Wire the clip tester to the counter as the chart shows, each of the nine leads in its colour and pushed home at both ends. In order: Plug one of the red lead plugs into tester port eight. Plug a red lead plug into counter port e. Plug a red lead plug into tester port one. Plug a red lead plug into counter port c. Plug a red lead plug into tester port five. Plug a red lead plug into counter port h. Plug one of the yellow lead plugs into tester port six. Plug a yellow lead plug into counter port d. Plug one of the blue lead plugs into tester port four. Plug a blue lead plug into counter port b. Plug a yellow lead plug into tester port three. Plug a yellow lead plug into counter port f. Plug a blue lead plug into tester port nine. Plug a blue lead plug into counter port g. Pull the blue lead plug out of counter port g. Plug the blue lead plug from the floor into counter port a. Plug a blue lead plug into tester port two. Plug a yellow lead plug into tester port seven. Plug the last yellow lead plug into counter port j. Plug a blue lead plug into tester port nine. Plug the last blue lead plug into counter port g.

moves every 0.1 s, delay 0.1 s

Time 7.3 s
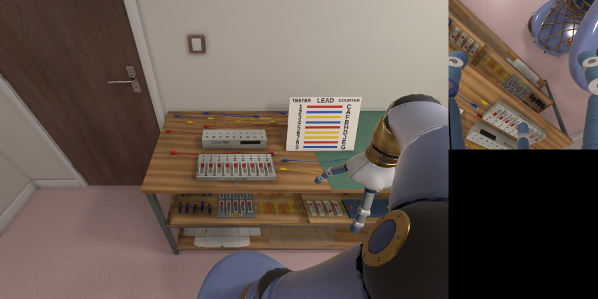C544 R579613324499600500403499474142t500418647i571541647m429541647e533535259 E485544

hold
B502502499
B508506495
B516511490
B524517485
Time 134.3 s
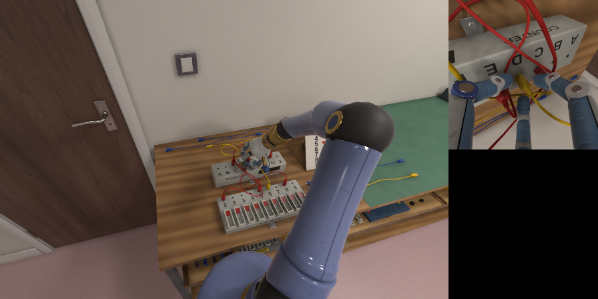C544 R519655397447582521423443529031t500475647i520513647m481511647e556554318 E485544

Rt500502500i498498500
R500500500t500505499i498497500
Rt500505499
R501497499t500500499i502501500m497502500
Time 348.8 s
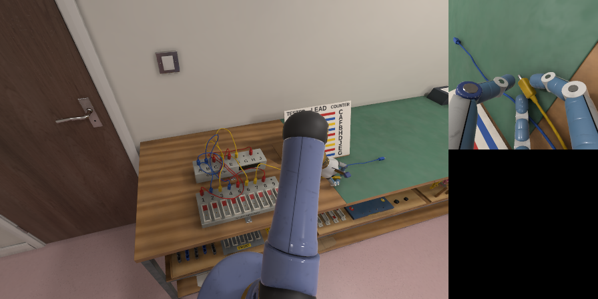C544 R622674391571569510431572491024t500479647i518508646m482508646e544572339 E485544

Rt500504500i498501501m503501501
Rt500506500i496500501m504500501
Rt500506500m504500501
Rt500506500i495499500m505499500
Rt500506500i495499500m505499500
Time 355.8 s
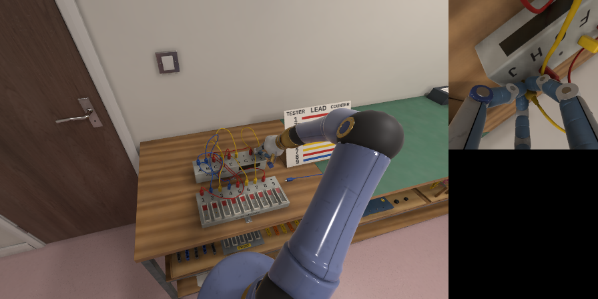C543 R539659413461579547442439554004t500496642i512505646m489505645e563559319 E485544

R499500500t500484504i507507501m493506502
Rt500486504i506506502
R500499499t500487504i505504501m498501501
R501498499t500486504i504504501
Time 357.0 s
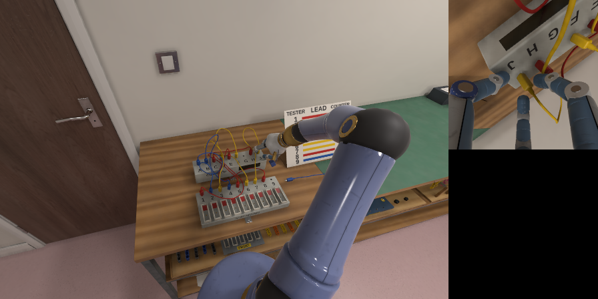C544 R540655412461579547442439555032t500471649i519512647m482511647e562556316 E485544

Rt500506498
hold
Rt500503499
R502495498
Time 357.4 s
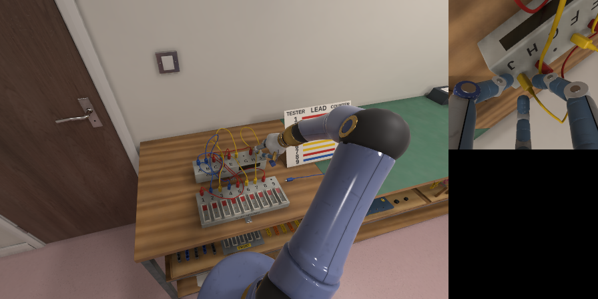C544 R540655412461579547442439554027t500477647i519511646m482511647e562556316 E485544

R507482492
R512468487498502501500
R514459486494506505500
R515456487489510509500
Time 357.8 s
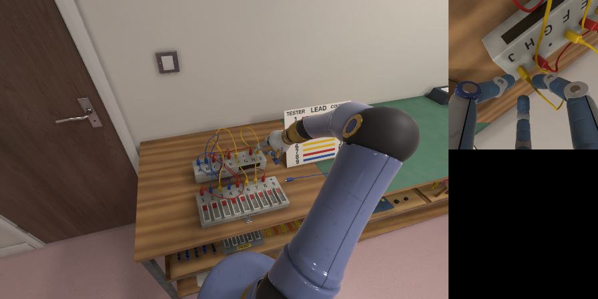C544 R543647409461579547443439556026t500479647i519511646m482511647e560552312 E485544

R515458490485513511500
R514463493483515512500
R513468495482517513500
R515472494481517513500
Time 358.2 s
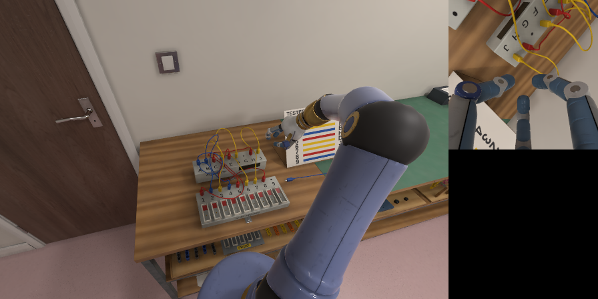C544 R549629404457582538465445576026t500479647i518511646m482511647e555547307 E485544

R517477492481517512500
R519482491481517511500
R522488490481517510500
R524494490480517510500
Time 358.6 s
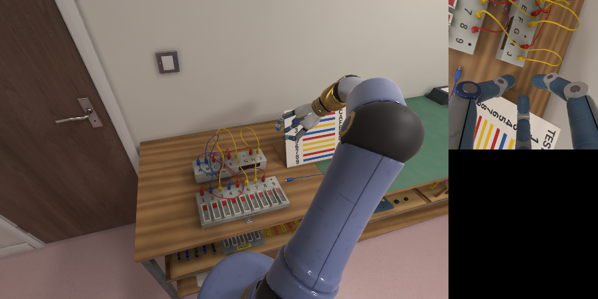C544 R556619400450582527495466594026t500479647i518511646m482511647e556549309 E485544

R524500489480517509500
R523506490480517508500
R520513491479516508500
R517519492479516507500
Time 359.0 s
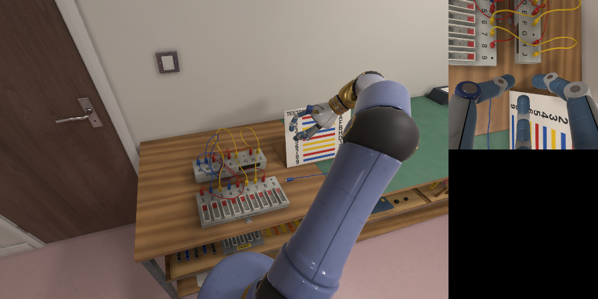C544 R566618395445582516523497597026t500479647i518511646m482511647e562555314 E485544

R514522494479517506500
R512523494479517506500
R510526496478516505500
R508528497478516504500
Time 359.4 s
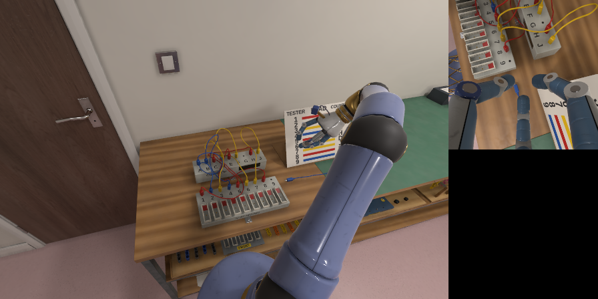C544 R573627391439579504545530584026t500479647i518511646m482511647e567564321 E485544

R507530497478516503500
R507532497478515503500
R507534498478515502500
R507536498478515501500
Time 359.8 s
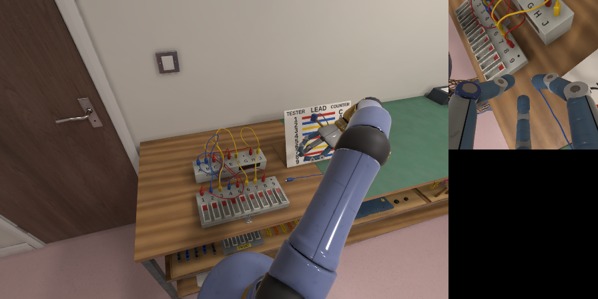C544 R576640390434575493560558556026t500479647i518511646m482511647e571576329 E485544

R507538499479513501500
R506539501483511501500
R505535503489507500500
R503526503495503500500
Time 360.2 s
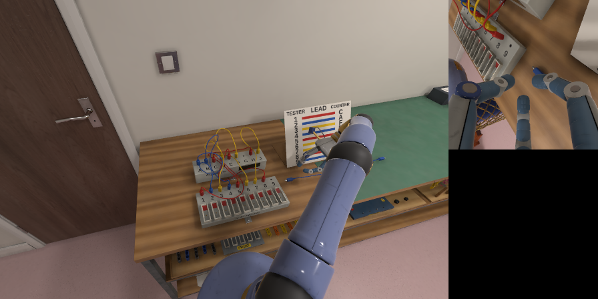C544 R579657389431570483566571523026t500479647i518511646m482511647e575594335 E485544

R501514502
hold
R500500500
hold
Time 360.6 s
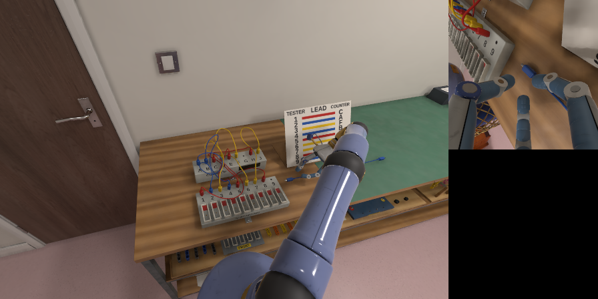C544 R580664390430569481567572518026t500479647i518511646m482511647e577601337 E485544

R498501500500502500500
R489507498500506500500
R482513496500508499500
R484516496500507499500
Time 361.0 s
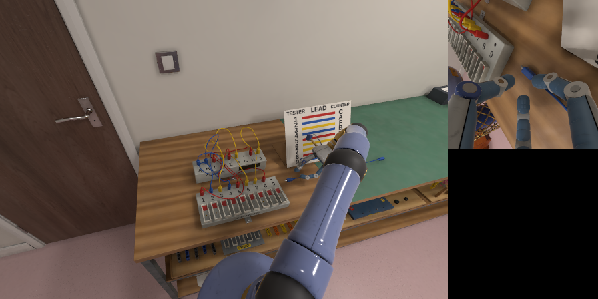C544 R578666390429569485567572515026t500479647i518511646m482511647e576597336 E485544

R489516498500506500500
R494514499
R498509499
R500505500
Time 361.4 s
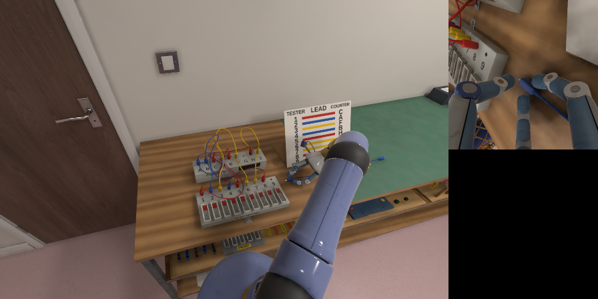C544 R572672389428569490569572509026t500479647i518511646m482511647e574592336 E485544

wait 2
Rt500501500m501500500
Rt500505500i496498501m505498500
Rt500505500
Rt500505500i496498500m505498500
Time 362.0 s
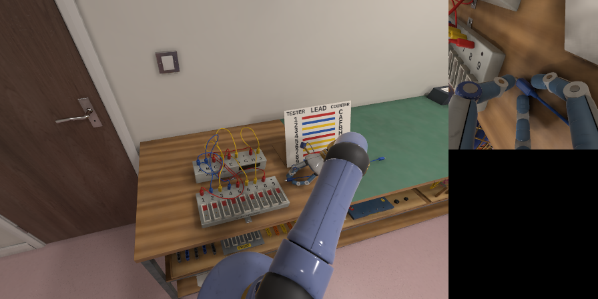C544 R572674389429569491569572509023t500481647i518510646m483509647e574593336 E485544

Rt500505500i495497500m505497500
Rt500505500i495497500m505497500
Ri498500499m502499499
Rt500506497i490495494m510495494
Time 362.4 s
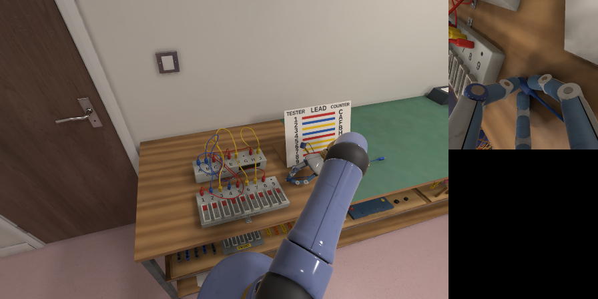C544 R572674389429569491569572509012t500487647i514507648m487507648e574593336 E485544

Rt500512493i482491488m519490488
Rt500516489i476487483m524487482
Rt500516489i471487479m529487478
hold
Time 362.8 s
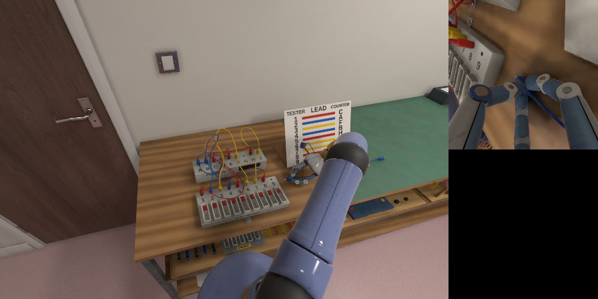C544 R572674389429569491569572509004t500494643i512504645m489503646e574593336 E485544

Rt500513492
Rt500512492m529488478
Ri471488479
hold
R500493500
R500483500
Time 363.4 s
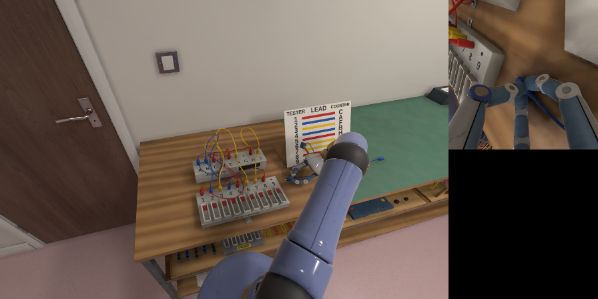C544 R572674389429569491569572509003t500495642i512504645m489503645e574593336 E485544

R498472499504497498500
R497463499509492496500t500511493i471489479m530489478
R495459498513487494500
R494460498517484492500
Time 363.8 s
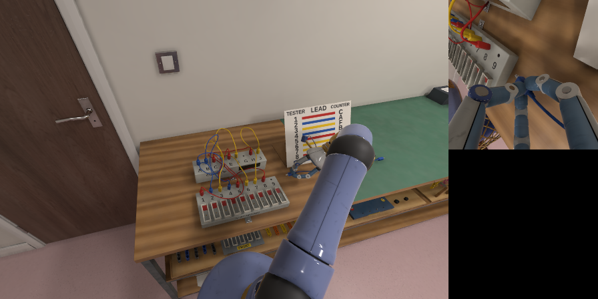C544 R572662389431572492570569517003t500495642i512504645m489503645e572583333 E485544

R493463499518481492500
R493466499518480492500
R494470499518479493500i470490478m531490477
R494471498517478493500
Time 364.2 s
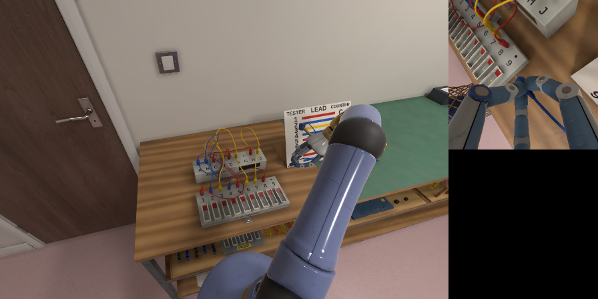C544 R569646388443582496568551553003t500495642i512504645m489503645e564567326 E485544

R495472498517478493500
R494473498517478494500t500510494
R494474498516478494500m531490476
R494475498516477495500i469490478
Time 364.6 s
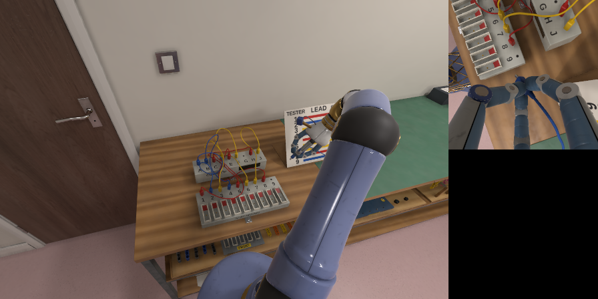C544 R567634387452588501549525584003t500496642i512504645m489503645e559556318 E485544

R493475498516477496500
R493475498515477496500m532490476
R492478497515478496500t500509494i469489477
R490481497515478496500t500509495
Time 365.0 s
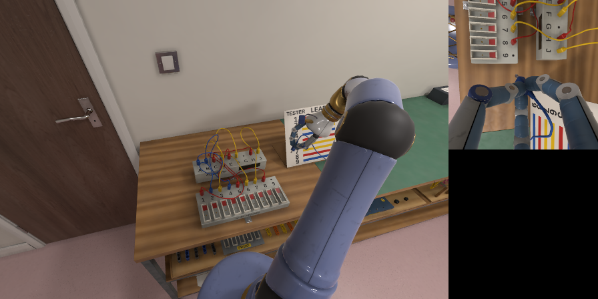C544 R564623387457590508518500598003t500496642i512504645m489503645e555549311 E485544

R488493496515477497500m532490475
R487510496515477497500
R488521497516478498500
R490525497517478498500
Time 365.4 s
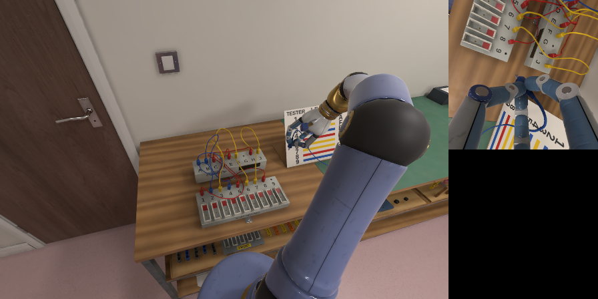C544 R559621385458590515483477596003t500495642i512504645m489503645e552545304 E485544

R492527496517477498500t500508495i468490476m533490475
R492529496517477499500
R492532497517478499500m533490474
R492535497518479499500
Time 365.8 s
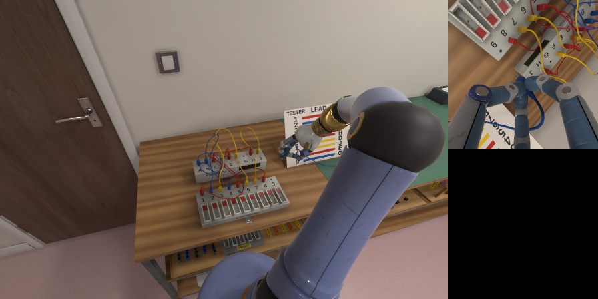C544 R555633384454586523452454575003t500495642i512504645m489503645e555545302 E485544

R492537497516482499500t500508496
R493539497514486499500
R495536497509491500500t500507496
R497529498m533491474
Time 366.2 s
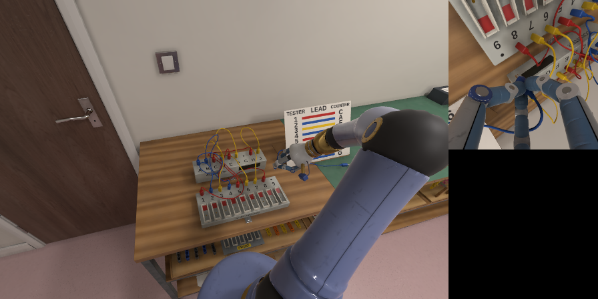C544 R552649384448580530435440547003t500495643i512504645m489503645e563549304 E485544

R499518500
hold
hold
R500507498500500498500
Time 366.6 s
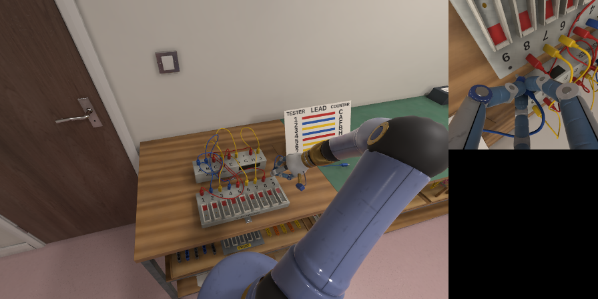C544 R551658383446579530434438543003t500495643i512504645m489503645e567553306 E485544

R500514498499500497500t500506496
R500512500
R499506502500500499500t500506497
R500504501m533492475
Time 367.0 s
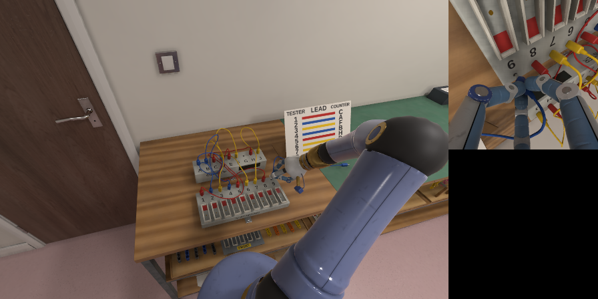C544 R551662383448580529432441543003t500495642i512504645m489503645e568554308 E485544

R500504500
Ri468491477
Rt500505497
hold
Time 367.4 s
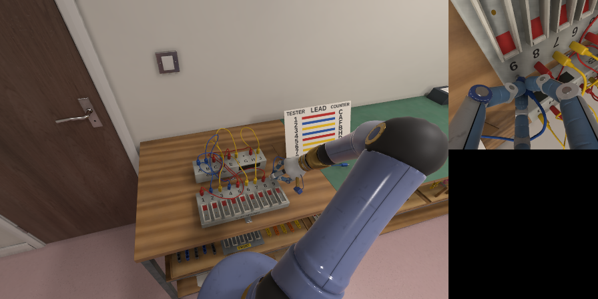C544 R551663383449581530432441543003t500495643i512504645m489503645e568555308 E485544

hold
R499504500t500505498
R499507500
R500508500t500504498
R499509500i468490476
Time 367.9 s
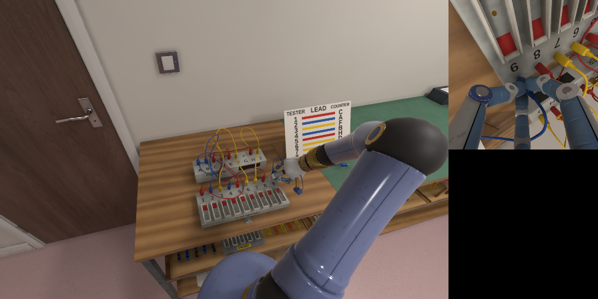C543 R551664383449581530432441543003t500496643i512505645m489504645e569555309 E485544

hold
Rt500503499
R499505501m534492475
hold
Rt500502499i474492483m526490481
R498503501t500501500i490497496m510497496
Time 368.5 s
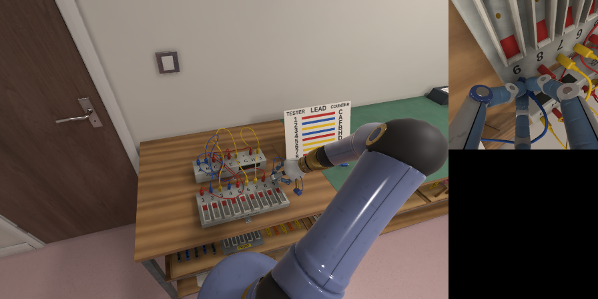C543 R551665383449580530432441543003t500496642i512505645m490504645e570556309 E485544

R498501501t500499500i500499500m499500500
R499501501t500498500i501500500
R499501501t500498500i501501500m499501500
R499500501t500497500i501502499m499501499
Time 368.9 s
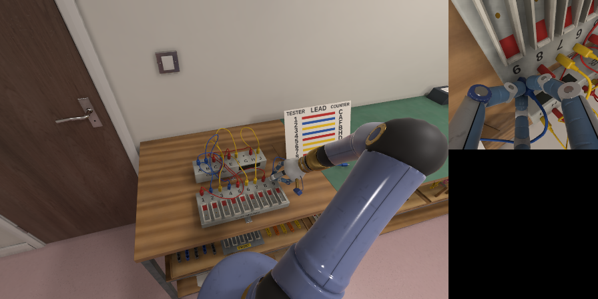C544 R551665383449581530432441543006t500495642i514505646m487504646e569556309 E485544

R499499500t500491502i504504500m496504500
R500497500t500486503i506506500m494506500
R501495499t500488503i505504501m495505501
R504491498i501502501m498503501
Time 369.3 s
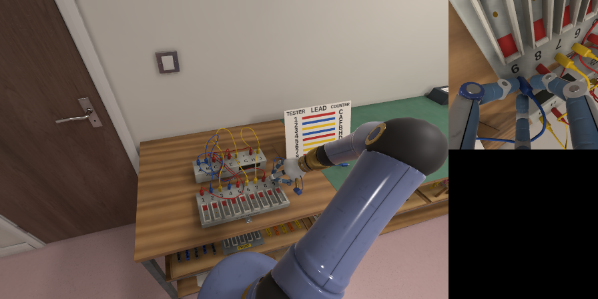C544 R551664383449581530432441543022t500483645i518510645m483509645e569556309 E485544

R506489497t500498501i499500501
R504493497
hold
hold
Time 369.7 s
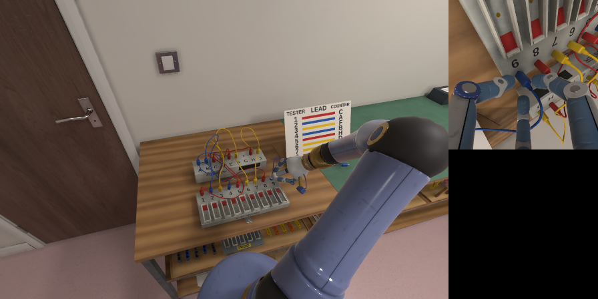C544 R552661382449581530432441543026t500479646i518511646m482511646e568554307 E485544

R507484496
R515468493500500498500
R517460493501497491500
R516457496503494483500
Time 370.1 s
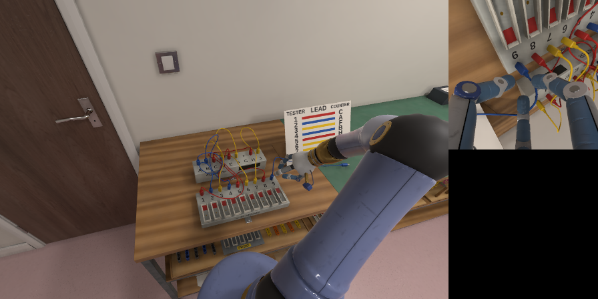C543 R557652380451582530430443543026t500479646i518510646m482511646e565550303 E485544

R514458500503492478500
R512462502503491475500
R513466505502491474500
R514468507501491474500
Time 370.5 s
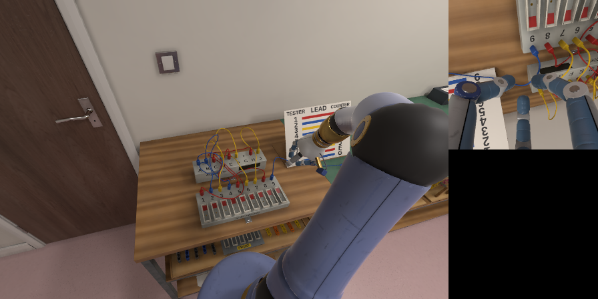C544 R564635380478593530410468531026t500479646i518510646m482511646e550541294 E485544

R519474510500490474500
R524480512499490474500
R529487514498491474500
R532494516498491474500
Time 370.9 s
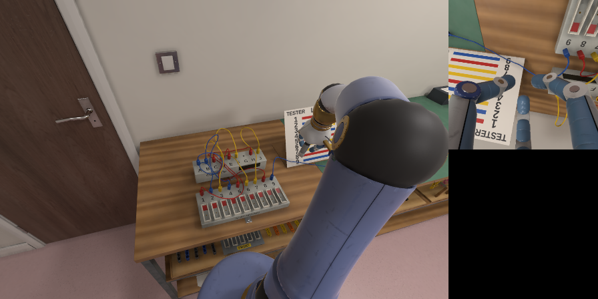C544 R574625384510595528402505517025t500479646i518510646m482511646e542538292 E485544

R534503517497491474500
R535512517496491474500
R536520517495491475500
R537527517495492476500
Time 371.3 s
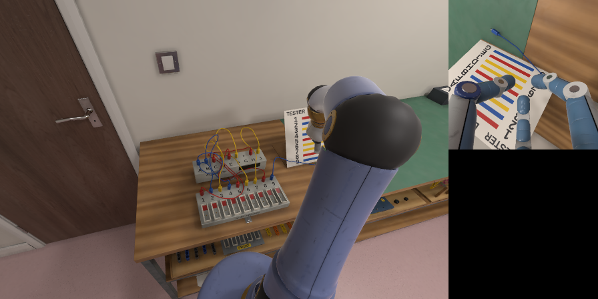C544 R590627390541587526409542502025t500479646i518510646m482511646e543541300 E485544

R537534518495493477500
R537540517494494479500
R538544517494495482500
R537546517495495484500e507536543
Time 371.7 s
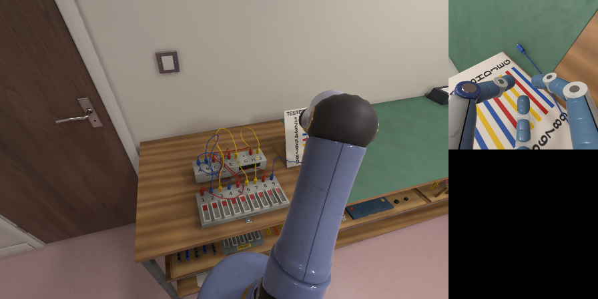C544 R608642398564573523427568489025t500479646i518510646m482511646e545549316 E485544

R534544515497496487500e508537538
R531541513498498491500e507536533
R525534509499499495500
R518527506500499497500
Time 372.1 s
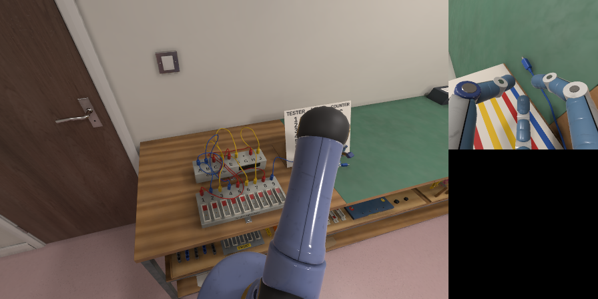C544 R623659404574563522439578483025t500479646i518510646m482511646e549565332 E485544

R509516503
hold
R499502501500499500500
hold
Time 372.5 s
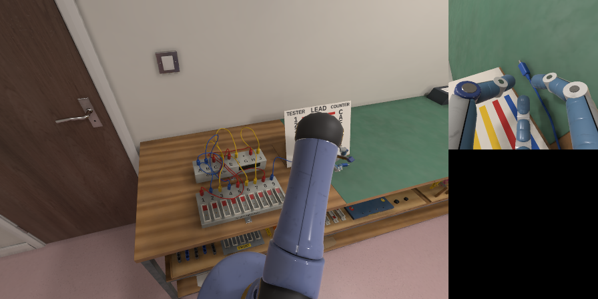C544 R627665405575562523441579482025t500479646i518510646m482511646e551572337 E485544

R500500500
R502500500500500501500
R513503505498501506500
R525507509497502511500
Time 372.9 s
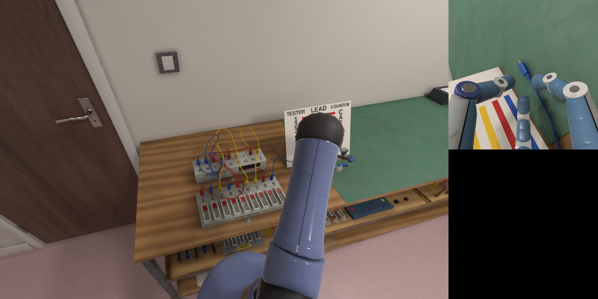C544 R628665405574563523440578482025t500479646i518510646m482511646e551572337 E485544

R530511510497502513500
R526512509497501511500
R516513505498501507500
R506513501
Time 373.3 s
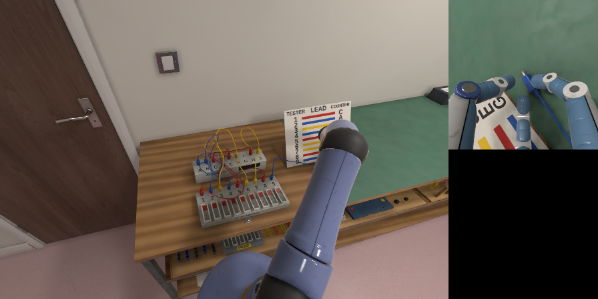C544 R638671409563576517427565480025t500479646i518510646m482511646e567581335 E485544

R501509500
hold
hold
Rt500502500i498499500m502499500
Rt500504500i496498500m503498500
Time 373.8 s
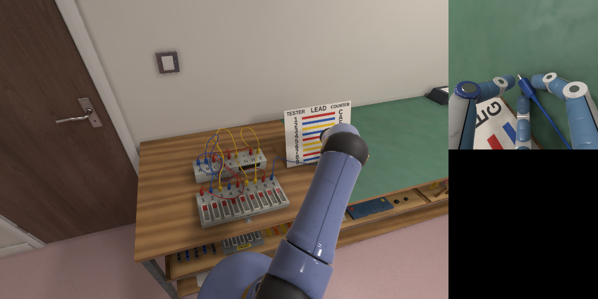C544 R639674409562577516426564480025t500480646i518510646m482510646e569584335 E485544

Rm503498500
Rt500504500i496498500m504498500
Rt500504500i496498500m504498500
Ri496498500m504498500
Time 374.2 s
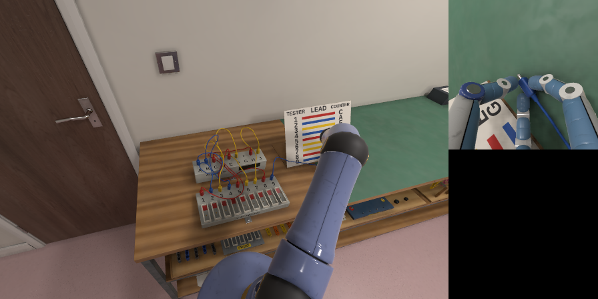C544 R639674409562577517426564480016t500484646i514508647m486508646e569584335 E485544

Rt500504501i500501500m499500500
Rt500504501i500501500
Rt500501499i496498498m504498498
Rt500507495i486492493m514492493
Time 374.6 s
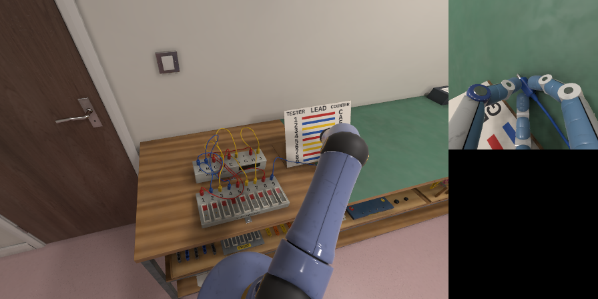C544 R639674409562577517426564480013t500489647i514508647m485508647e569584335 E485544

Rt500514490i476487484m524487485
Rt500519487i471485477m529485478
Rt500514490i470487477m529487478
Rt500512493
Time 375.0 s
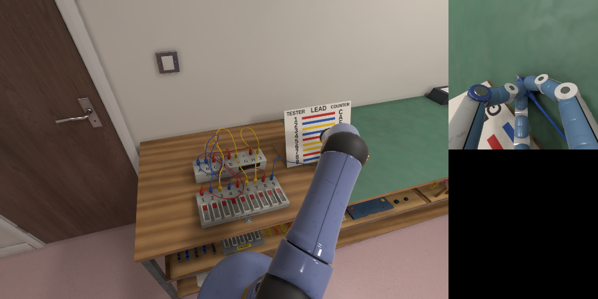C544 R639674409562577517426564480002t500496641i511503645m488503645e569584335 E485544

Rt500510494
Rm529488478
Ri470488477m530488478
R500498500i470489477
R500490500
